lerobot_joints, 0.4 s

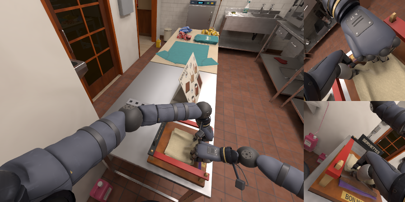R joints 43 59 -80 107 117 -29 -74, 393 -119 72, 4 34 -94, 12 93 34, 0, tips 14 37 125, 17 50 125, 7 45 63, -10 42 56, -22 41 51. L joints 65 -8 -86 55 75 -68 -36, 498 -137 72, 5 34 -94, 12 93 34, 0, tips 15 -38 125, 18 -52 126, 6 -45 63, -10 -43 56, -22 -41 51. Torso joints 795. Base. Head 14 45. Camera 129 19 689, 69 17 -71, 24 -97 0
{"right_j1.pos": 43.5, "right_j2.pos": 59.3, "right_j3.pos": -80.3, "right_j4.pos": 107.4, "right_j5.pos": 117.0, "right_j6.pos": -29.2, "right_j7.pos": -73.7, "right_grip.pos": 0, "right_thumb_x.pos": 14.0, "right_thumb_y.pos": 36.5, "right_thumb_z.pos": 125.1, "right_index_x.pos": 16.7, "right_index_y.pos": 50.5, "right_index_z.pos": 125.3, "right_middle_x.pos": 6.7, "right_middle_y.pos": 44.8, "right_middle_z.pos": 63.2, "right_ring_x.pos": -10.1, "right_ring_y.pos": 42.5, "right_ring_z.pos": 55.9, "right_little_x.pos": -22.0, "right_little_y.pos": 41.3, "right_little_z.pos": 50.8, "left_j1.pos": 65.2, "left_j2.pos": -7.9, "left_j3.pos": -85.7, "left_j4.pos": 55.3, "left_j5.pos": 75.4, "left_j6.pos": -68.0, "left_j7.pos": -36.3, "left_grip.pos": 0, "left_thumb_x.pos": 15.4, "left_thumb_y.pos": -37.8, "left_thumb_z.pos": 125.2, "left_index_x.pos": 17.6, "left_index_y.pos": -52.2, "left_index_z.pos": 125.9, "left_middle_x.pos": 6.2, "left_middle_y.pos": -44.8, "left_middle_z.pos": 63.1, "left_ring_x.pos": -9.9, "left_ring_y.pos": -43.0, "left_ring_z.pos": 56.1, "left_little_x.pos": -21.9, "left_little_y.pos": -41.2, "left_little_z.pos": 51.1, "t1.pos": 794.8, "forward.pos": 0.0, "left.pos": 0.0, "turn_left.pos": 0.0, "pan.pos": 14.0, "tilt.pos": 44.9}

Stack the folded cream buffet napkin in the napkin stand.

{"right_j1.pos": 43.5, "right_j2.pos": 59.3, "right_j3.pos": -80.3, "right_j4.pos": 107.4, "right_j5.pos": 117.0, "right_j6.pos": -29.2, "right_j7.pos": -73.7, "right_grip.pos": 9, "right_thumb_x.pos": 15.7, "right_thumb_y.pos": 29.4, "right_thumb_z.pos": 124.0, "right_index_x.pos": 15.5, "right_index_y.pos": 63.9, "right_index_z.pos": 125.4, "right_middle_x.pos": 6.7, "right_middle_y.pos": 43.4, "right_middle_z.pos": 74.2, "right_ring_x.pos": -10.0, "right_ring_y.pos": 40.5, "right_ring_z.pos": 64.9, "right_little_x.pos": -20.9, "right_little_y.pos": 39.6, "right_little_z.pos": 56.9, "left_j1.pos": 65.2, "left_j2.pos": -7.9, "left_j3.pos": -85.7, "left_j4.pos": 55.3, "left_j5.pos": 75.4, "left_j6.pos": -68.0, "left_j7.pos": -36.3, "left_grip.pos": 10, "left_thumb_x.pos": 15.0, "left_thumb_y.pos": -28.8, "left_thumb_z.pos": 124.8, "left_index_x.pos": 14.4, "left_index_y.pos": -64.9, "left_index_z.pos": 125.2, "left_middle_x.pos": 6.2, "left_middle_y.pos": -42.7, "left_middle_z.pos": 72.7, "left_ring_x.pos": -10.1, "left_ring_y.pos": -41.3, "left_ring_z.pos": 62.5, "left_little_x.pos": -20.8, "left_little_y.pos": -39.4, "left_little_z.pos": 56.9, "t1.pos": 794.8, "forward.pos": 0.0, "left.pos": 0.0, "turn_left.pos": 0.0, "pan.pos": 13.9, "tilt.pos": 44.9}
